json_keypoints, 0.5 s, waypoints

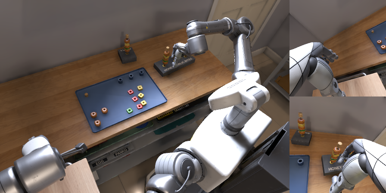R 490 -226 181, 17 22 -96, 70 -71 -4, 20, tips 16 25 122, 17 76 124, 7 47 80, -11 44 71. L 360 504 324, 0 0 -100, -100 0 0, 104, tips 9 10 133, 25 -112 135, 6 -113 135, -11 -113 131. Camera 33 485 967, 39 -45 -80, -69 -72 6
{"right": {"points": [469.6, -251.7, 295.9, 475.9, -211.6, 181.2, 504.0, -240.0, 179.8], "thumb": [15.5, 25.2, 122.1], "index": [17.1, 75.8, 123.8], "middle": [7.0, 47.0, 80.4], "ring": [-10.7, 43.5, 71.0]}, "left": {"points": [360.4, 503.9, 443.9, 298.2, 504.1, 324.1, 421.9, 504.1, 323.7], "thumb": [8.8, 10.0, 133.1], "index": [24.9, -112.5, 134.8], "middle": [6.5, -112.6, 135.3], "ring": [-11.3, -113.3, 131.3]}}

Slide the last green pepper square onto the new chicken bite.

{"right": {"points": [461.1, -45.3, 220.5, 476.3, -16.2, 103.4, 488.5, -54.2, 102.3], "thumb": [15.9, 25.6, 122.1], "index": [16.9, 75.9, 123.8], "middle": [7.0, 47.0, 80.5], "ring": [-10.7, 43.5, 71.1]}, "left": {"points": [359.7, 505.4, 443.7, 297.5, 505.2, 323.9, 421.2, 505.3, 323.5]}}
